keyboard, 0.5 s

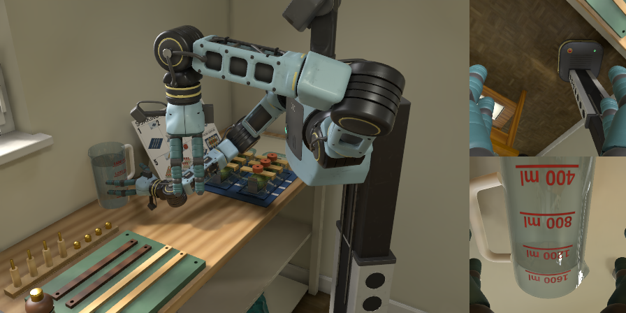R -390 704 1401, -84 0 54, -54 0 -84, 112, tips 18 -78 124, 19 78 124, -19 78 124, -19 -78 124. L -90 359 739, 0 100 0, -9 0 100, 112, tips 19 66 131, 19 -66 131, -19 -66 131, -19 66 131. Base. Camera 824, -1 41 91, 100 2 0

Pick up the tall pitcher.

R> a41 w25
